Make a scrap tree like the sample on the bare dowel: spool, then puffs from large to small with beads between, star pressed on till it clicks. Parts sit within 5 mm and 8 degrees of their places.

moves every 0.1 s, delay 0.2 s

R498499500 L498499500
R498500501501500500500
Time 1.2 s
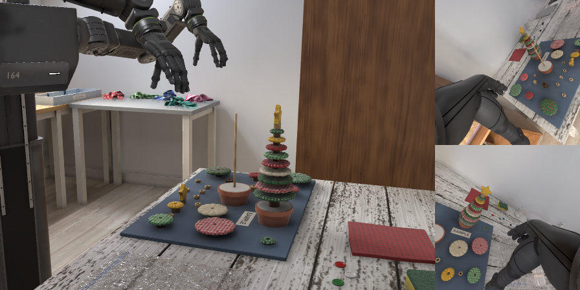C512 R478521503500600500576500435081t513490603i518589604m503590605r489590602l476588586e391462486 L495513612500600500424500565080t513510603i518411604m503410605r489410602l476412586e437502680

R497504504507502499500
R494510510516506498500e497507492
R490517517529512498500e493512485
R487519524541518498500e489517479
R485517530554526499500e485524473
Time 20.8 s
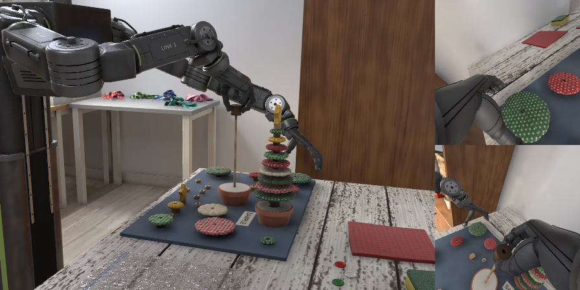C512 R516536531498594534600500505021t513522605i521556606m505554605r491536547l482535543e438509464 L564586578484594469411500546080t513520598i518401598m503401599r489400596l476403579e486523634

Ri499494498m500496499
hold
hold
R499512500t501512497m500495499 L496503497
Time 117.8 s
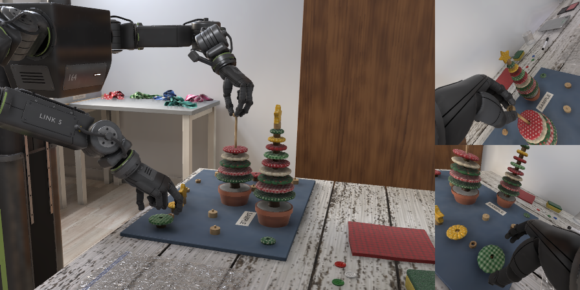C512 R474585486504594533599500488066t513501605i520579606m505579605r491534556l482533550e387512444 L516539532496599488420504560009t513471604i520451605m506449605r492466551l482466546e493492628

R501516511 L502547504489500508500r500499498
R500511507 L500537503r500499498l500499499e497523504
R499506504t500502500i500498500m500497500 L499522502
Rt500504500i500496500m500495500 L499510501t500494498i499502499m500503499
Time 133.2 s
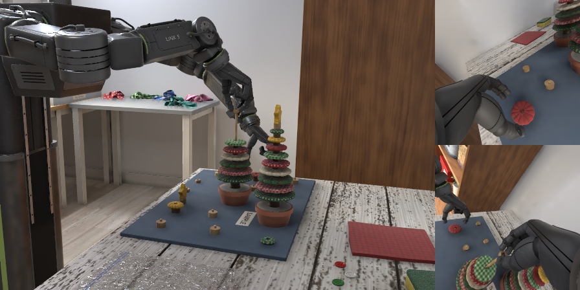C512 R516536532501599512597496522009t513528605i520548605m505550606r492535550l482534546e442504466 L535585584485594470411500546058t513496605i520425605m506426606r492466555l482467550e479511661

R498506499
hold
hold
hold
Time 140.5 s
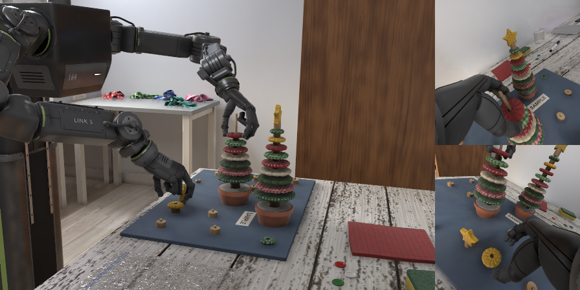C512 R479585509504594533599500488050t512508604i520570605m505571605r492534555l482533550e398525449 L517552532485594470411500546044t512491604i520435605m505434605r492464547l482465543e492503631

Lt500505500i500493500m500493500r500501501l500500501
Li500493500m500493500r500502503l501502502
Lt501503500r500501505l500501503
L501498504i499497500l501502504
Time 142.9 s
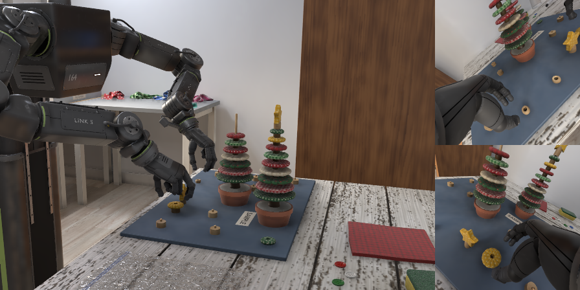C512 R479584509504594533599500488050t512508604i520570605m505571605r492534555l482533550e399525449 L492587577498599488411504545025t513479605i520442605m505442605r492466556l482467550e475517664

hold
hold
L499499499
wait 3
L497508496
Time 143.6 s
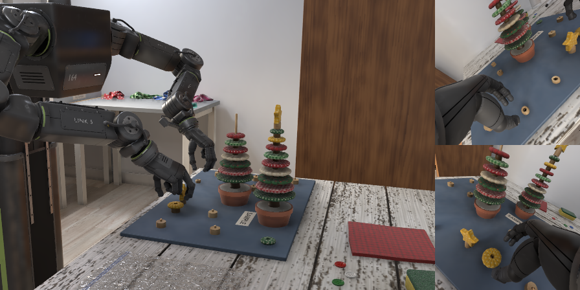C512 R479584509504594533599500488050t512508604i520570605m505571605r492534555l482533550e399525449 L492587577498599488411504545025t513479605i520442605m505442605r492466556l482467550e475517664

L495516492
L494519491
L495516492
L497510496
L498506498t500497500i500502500m500503500
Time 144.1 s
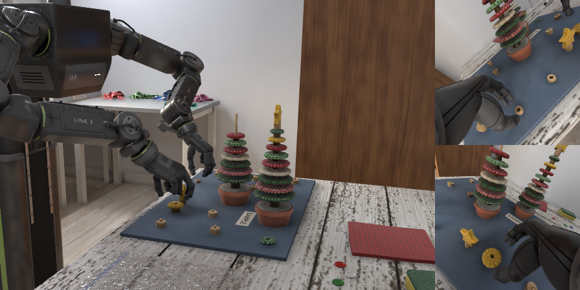C512 R479584509504594533599500488050t512508604i520570605m505571605r492534555l482533550e399525449 L491590575498599488411504545025t513479605i520442605m505442605r492466556l482467550e476520661

L499503500t500494500i500504500m500505500
Li500504500
Lt500495500i500504500m500505500
L499500500t500496500i500504500m500505500
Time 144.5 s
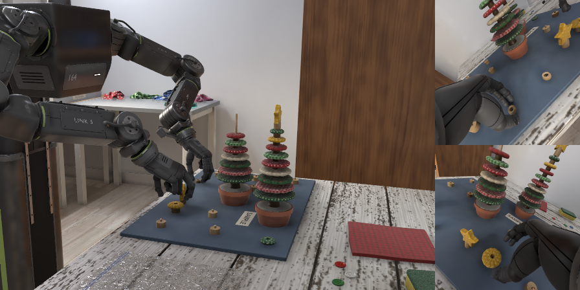C512 R479584509504594533599500488050t512508604i520570605m505571605r492534555l482533550e399525449 L491594573498599488411504546021t513477605i520443605m505444605r492466556l482467550e476523659

Lt500496500i500504500m500505500
Lt500496500i500504500m500505500
Lt500500499i500501500m500506500
Lt500496499i499501500m500502499r500500499
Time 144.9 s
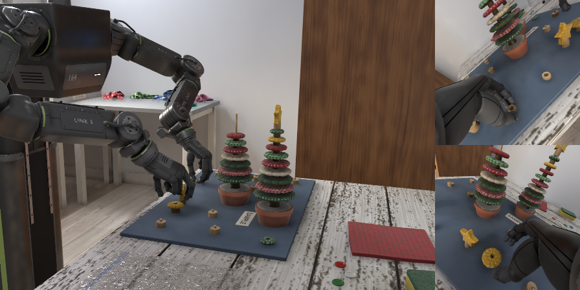C512 R479584509504594533599500488050t512508604i520570605m505571605r492534555l482533550e399525449 L491594573498599488411504545011t513472605i520448605m506449605r492466556l482467550e476523659

Lt500493498i499502499m500502498r500500497l501500498
L499498500m499502498
L500485498i500503499
L503468494500501500500m500503499r500500498l500500498e508483499
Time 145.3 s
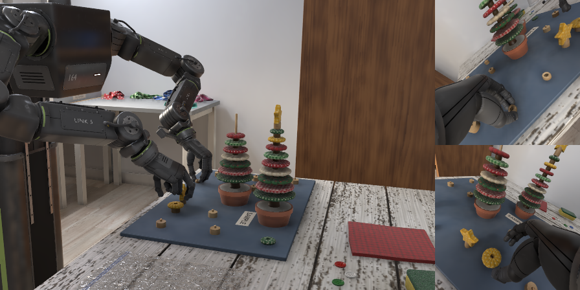C512 R479585509504594533599500488050t512508604i520570605m505571605r492534555l482533550e399525449 L491594573498599488411504546010t513472605i520448606m506450606r492466555l482467550e476523659

L509455485500503500500r500500498e513476494
L514448477500504500500e517473487
L517445471500505500500e519472482
L518444470500505500500r500499499l500499499e518473480
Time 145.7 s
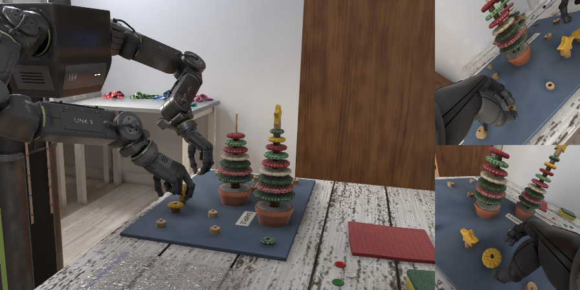C512 R479584509504594533599500488050t512508604i520570605m505571605r492534555l482533550e399525449 L492586571498599488412504547009t513471604i520449605m505450605r492466552l482467547e478518659

L517444469500505500500e518470478
L517444469500505500500
L517444469500505500500
L517444469500505500500
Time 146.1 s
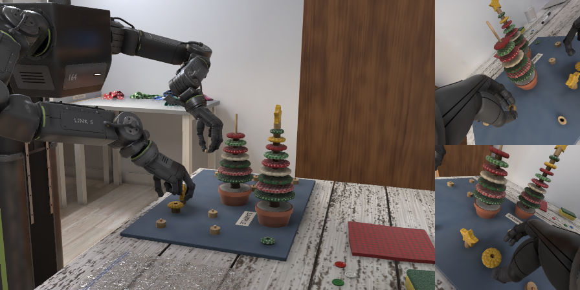C512 R479585509504594533599500488050t512508604i520570605m505571605r492534555l482533550e399525449 L499566560497599488414504552009t513471605i520449605m506450605r492465551l482466546e484508653

L518444470500505500500
L518446469500505500500e510471474
Re501499500 L521453465499504500500e509474468
L523464461499503500500
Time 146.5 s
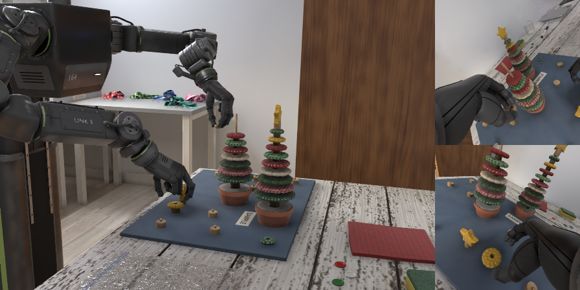C512 R479585509504594533599500488050t512508604i520570605m505571605r492534555l482533550e399525449 L505547550496599489418503557009t513471605i520449605m506450605r492465551l482466546e489498644

L521483464
L517499472500501499500
L509506484
L504505494
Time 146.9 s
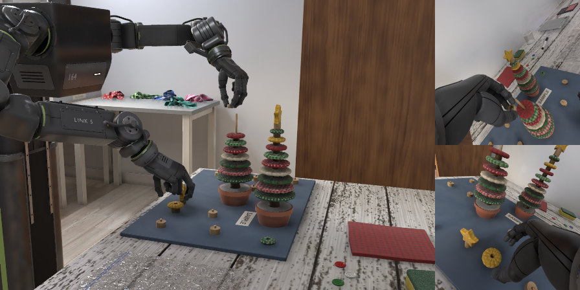C512 R479585509504594533599500488050t512508604i520570605m505571605r492534555l482533550e399524449 L513534537495599489420503560009t513471605i520449605m506450605r492465551l482466546e493491632

hold
hold
L499500501
hold
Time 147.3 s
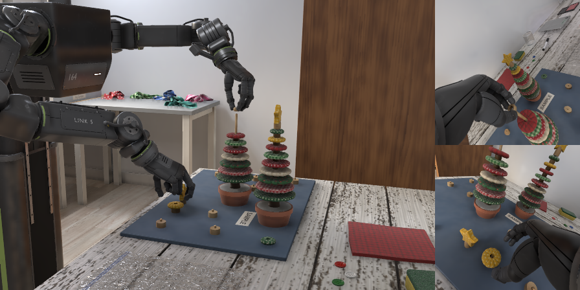C512 R479584509504594533599500488050t512508604i520570605m505571605r492534555l482533550e399524449 L516535532495599489420503561009t513471605i520449605m506450605r492465551l482466546e493492628

hold
L499500501
L499501502
L499502502
L499504501
L499506501
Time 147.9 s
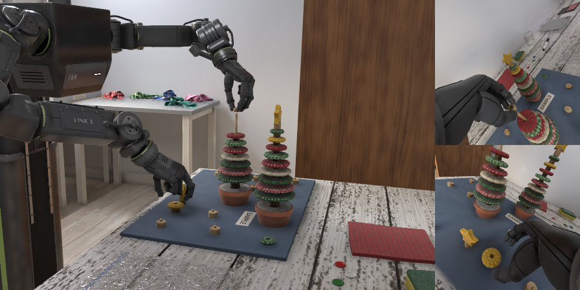C512 R479584509504594533599500488050t512508604i520570605m505571605r492534555l482533550e399524449 L516536532496599489420503560009t513471605i520449605m506450605r492465551l482466546e493492628

L499507501
L498506501
L498504501
hold
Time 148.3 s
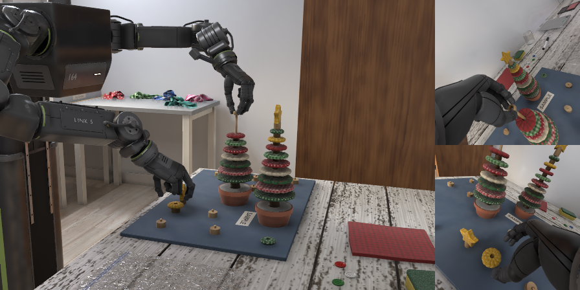C512 R479585509504594533599500488050t512508604i520570605m505571605r492534555l482533550e399524449 L516538533496599489420503560009t513471605i520449605m506450605r492465551l482466546e493493628

L499500501
Lt501495499i499503499m499504499
hold
hold
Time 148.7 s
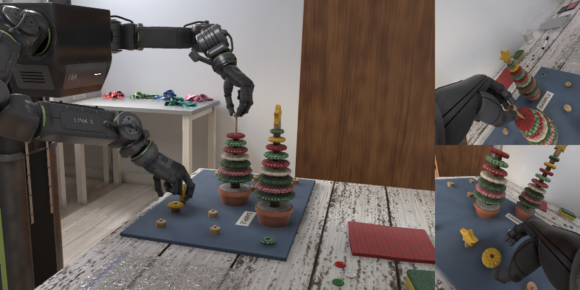C512 R479585509504594533599500488050t512508604i520570605m505571605r492534555l482533550e399524449 L516539533496599489420503560009t513471605i520449605m506450605r492465551l482466546e493494628

hold
hold
L499499502
hold
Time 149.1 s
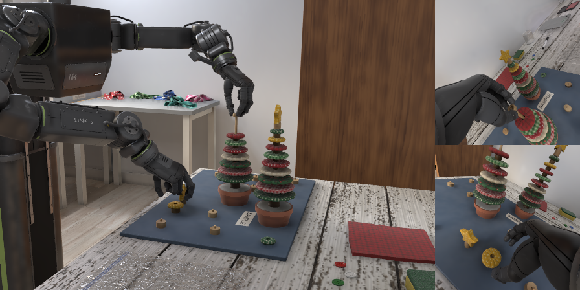C512 R479585509504594533599500488050t512508604i520570605m505571605r492534555l482533550e399524449 L516539533496599489420503560009t513471605i520449605m505451605r492465551l482466546e493494628

hold
hold
R500508506 L499516501t500492497i500504499
R501515511 L499530501t500491497m500504498r500499498l500499499
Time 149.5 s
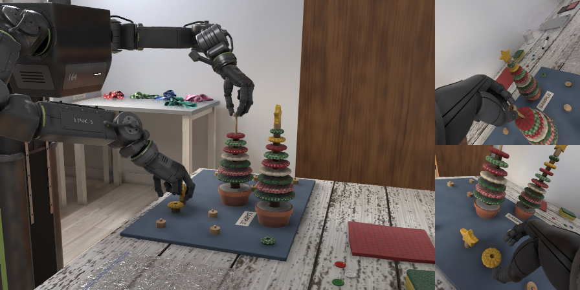C512 R479585509504594533599500488050t512508604i520570605m505571605r492534555l482533550e399524449 L516538533496599489420503560009t513471605i520449605m505451605r492465551l482466546e493494628

R501519513 L499531501t500491497l500499498e500514498
R501516511 L500521501i499504499
R500511507 L499510501r499499498
Rt500504500i500497500m500497500 Lt500494498m500503498r500500499l500500499
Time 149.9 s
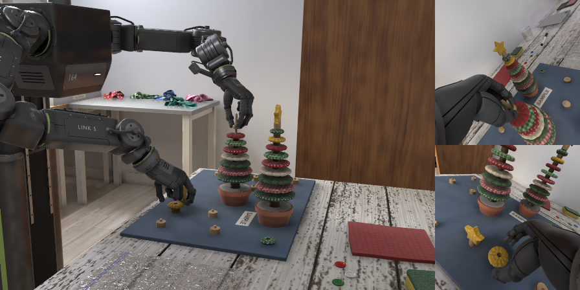C512 R480590512504594533599500488050t512508604i520570605m505571605r492534555l482533550e400528451 L516547533496599489420503560007t513470604i521449605m505450605r492464549l482465545e493497628

R499503502t500506500i500495500m500495500 L499501501t500498500i500501500m500501500l501500500
Rt500506500i500495500m500495500 L499501501t500501500i500499500m500499500r500500501l500500501
Rt500505500i500495500m500495500 Lt500501500i500498500m500499500r500500501l500500501
Rt500504500i500495500m500495500 Lt500502500i500498500m500498500
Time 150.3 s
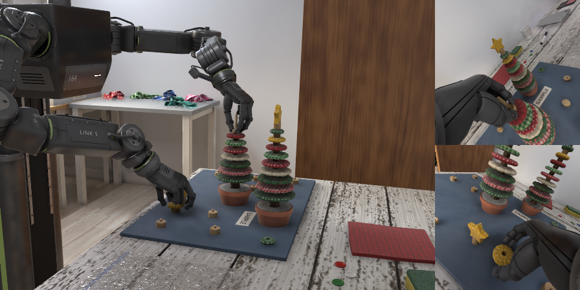C512 R480592513504594533599500488045t513511604i520568605m505568605r492534555l482533550e401530452 L516549533496599489420504560008t513471604i520449605m505450605r492464548l482465544e493498628

Rt500504500i500495500m500495500 Lt500502500i500497500m500497500
Rt500499500i500498500m500499500 Lt500506500i500495500m500494500r500501501l500501501
Rt500504499m500498499l500500499 Lt500507500i500495500m500493500l501502502
Rt501509498i499497499m500497498r500500498l500500498 Lr500500502l500500502
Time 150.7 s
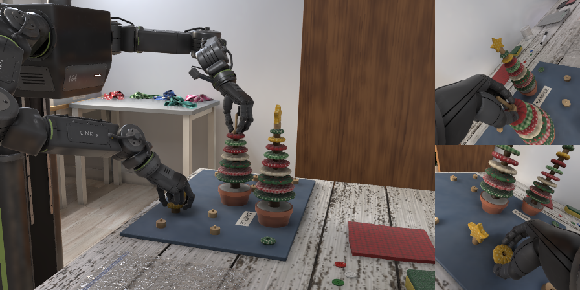C512 R480592513504594533599500488036t512514605i520562605m505563606r492534555l482533550e401531452 L516549533496599489420503560014t513473605i520446605m505447605r492464549l482465545e493499628

Rt501510499m500496499l501500498 Lr500500502l500500503
R500497501t501510499i499496499m500495499r500500497l501500498 L501498503
R501484501t500509499l501501498e504490497 L510492517m501500500r500500502
R503469503500499500500i500495500r500500498 L517488532m501501500l500500501
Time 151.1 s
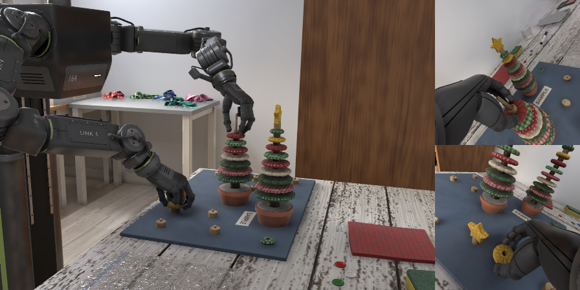C512 R480592513504594533599500488035t513516604i520563605m505563605r492534553l482533548e401531452 L516549533496599489420503560025t513480605i520442606m505441606r492465551l482466547e493499628

R507454505500498500500r500500498l500500498 L510498542r500500502
R512446508500496500500 L494515544
R516441509500495500500r500500498l500500498 L480530541
R519441511500494500500 L473537536r500501502l501501501
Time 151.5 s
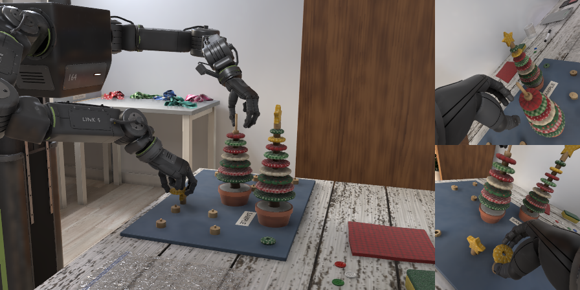C512 R482581514504594533599500489034t513516604i520562606m505563605r492533551l482534546e402526451 L520548543496599489420504560025t513480605i520442606m506442605r492465553l481466549e492497636

R522442512500495500500r500500498l500500498 L467541530
R525444514500495500500e533479504 L463542523
R527445514500495500500 L459542515
R529446515500494500500r499501499l500501499 L457541508
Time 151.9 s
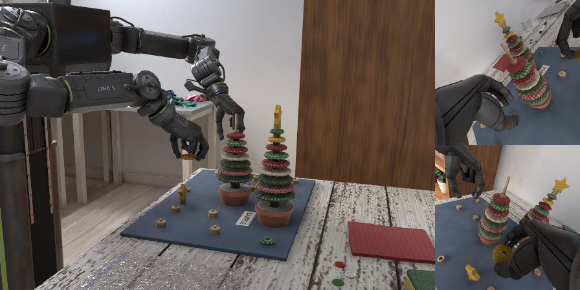C512 R489560518502594533600500496034t512516604i520562606m505563605r492533549l482534544e410519450 L510561555496599488420504560025t513480605i520442606m506442605r492466555l482467550e487504648

R531448516500494500500 L456540503e494528497
R533451518500495500500 L457540499e494530493
R539462520 L463538494e495529488
R543476522500498499500t501509499r500501499l500501500 L472535492e495527486
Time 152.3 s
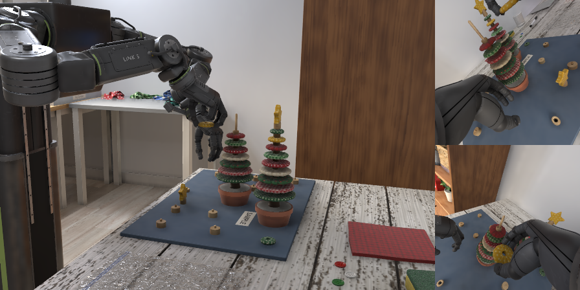C512 R499542523499594533600500503034t512516604i520562606m505563605r492534548l482534543e422512453 L495576558496599489420504560025t513480605i520442606m506442605r492466555l482467550e484514651

R539493520 L484524493e497518489
R529505516 L492512497e499509494
R516507509
R506505504 L498499500
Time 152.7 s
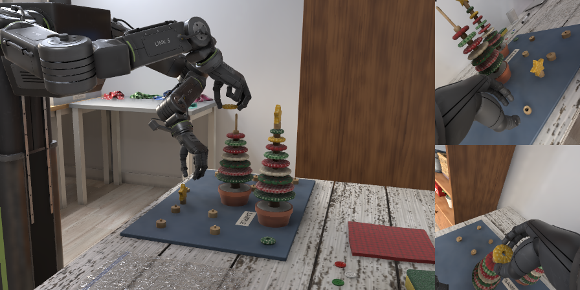C512 R513534531498594533600501506034t513516605i520562606m505563605r492535547l482535543e436508462 L487587555496599489420503560025t513480605i520442606m506442605r492466555l482467550e482523647

hold
hold
hold
hold
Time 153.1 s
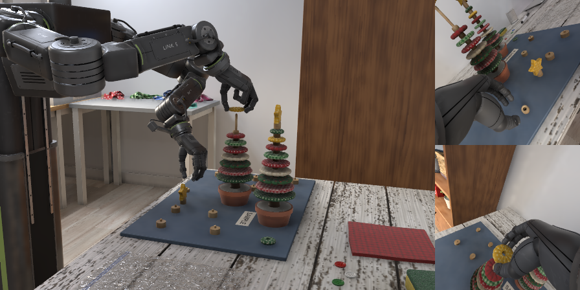C512 R516536532498594533600500505034t513516605i520562606m505563605r492535547l482535543e439509465 L486587555496599489420503560025t513480605i520442606m506442605r492466555l482467550e482523646

hold
R498500499
hold
R498502498
R499504499
R499506499
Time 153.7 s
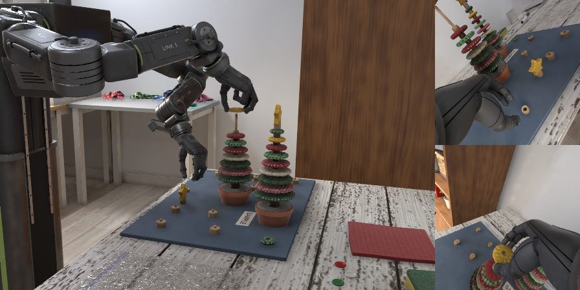C512 R516536532499594533600500505034t513516605i520562606m505563605r492535547l482535543e439509465 L486587555496599489420503560025t513480605i520442606m506442605r492466555l482467550e482523646

R499506500
R498506500
hold
hold
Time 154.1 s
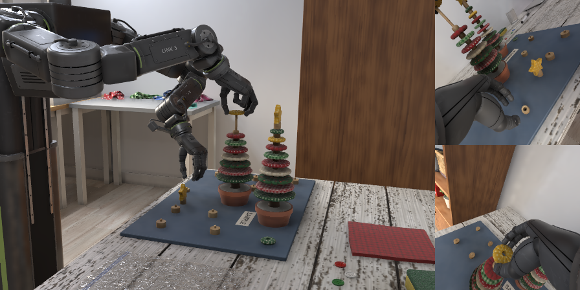C512 R516538532499594533600500505034t513516605i520562606m505563605r492535547l482535543e439510465 L486587555496599489420503560025t513480605i520442606m506442605r492466555l482467550e482523646

R499500500
hold
hold
R499511500 L496507496
R499522500t500507499i499496499m500497500r500501500 L493515492
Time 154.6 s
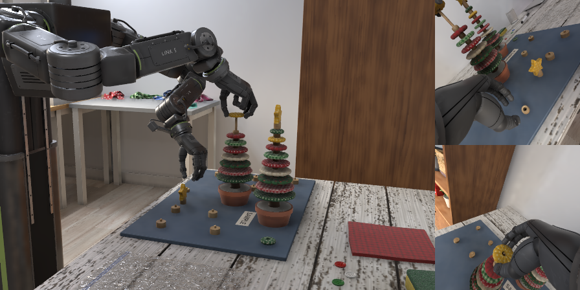C512 R516539532499594533600500505034t513516605i520562606m505563605r492535547l482535543e438511465 L486587555496599489420503560025t513480605i520442606m506442605r492466555l482467550e482523646

R499524500l500499500 L492518490
R499517500t500506499i499497499r500500501l500499501 L494516492
R499508500m500497499 L496511496
R499504501t500504499i500498499m500498499 L497506498t500496500i499504500m500503500
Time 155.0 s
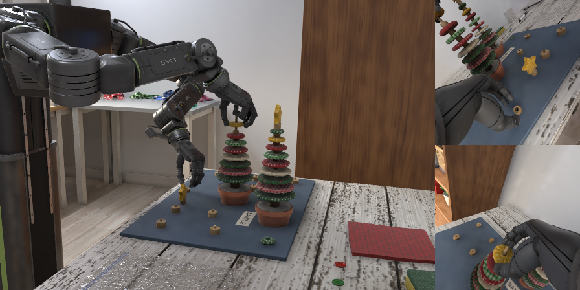C512 R516546532498594533600500505035t513516605i520562605m505563606r492536547l481535543e438513465 L484592552496599489420503561025t513480605i520442606m506442605r492466555l482467550e482527644

Rt500502500i500499500m500499500 L498503500t500494500i499506500m500506500
R499501500t500499500i500501500m500501500r500501499l500500499
Rm500502500 L500501500t499495500i500506500m500506500
Rt500498500i500502500m500502500 Lt499495500i500506500m500506500
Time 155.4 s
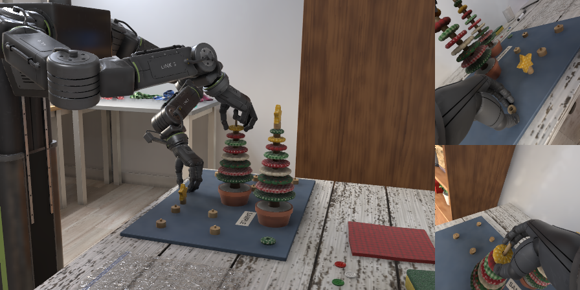C512 R516548532499594533600500505036t512515604i520563605m505563606r492535548l481534544e437515465 L484594552496599489420503560017t513476605i520446606m506446606r492466555l482467550e481529642

Rt500498500i500503500m500503500 Lt500495500i500506500m500506500
Rt500495500i500506500m500506500r500499501l500500501 Lt500500499i500505500
Rt500495500i500506500m500506500r500500503l500500503 Lt501494498i500503499m499503498r500500499
Rr500498505l501499502 L498501501t501493498m499503498r500500498l500500498
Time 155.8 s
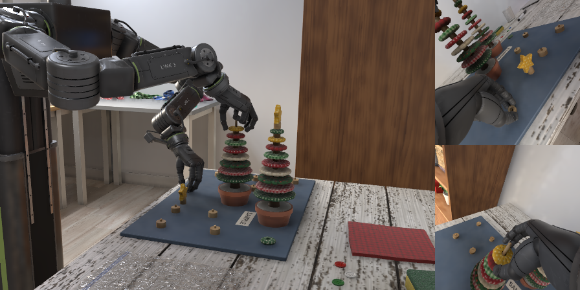C512 R516548532499594533600500505041t512513605i520565605m505566606r492536547l481534543e437515465 L484594551496599489420504560010t512473605i520451606m506449606r492466555l482467550e481529642

Rm500501500r500499503l501499504 Lt501491498i499502499m499504498
Rr500498503 Li499503499r500500498
Rr500499503l500500503 Lr500500498l500500498
R499496489t500505500i500494500m500495500r500500504l500499503 L500492500t500494498i499505498r500500498
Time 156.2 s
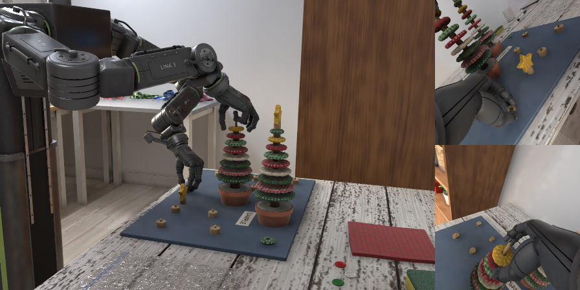C512 R516548532499594533600500505050t512508605i520570605m505571606r492534551l482533546e437515465 L484594551496599489420504561008t513472605i520451606m505450606r492466554l482467548e481529642

R499488468e488489486 L501478499e506487500
R498492450498502500500m500495500e481488480 L506462495e511478499
R496506443494505500500t500503500i500499500m500498499 L512452491i500503499r500499499l500499499e514472497
R494523443490508500500t500505499i500498500m500497499r500500498l501501498 L518447488e515468494
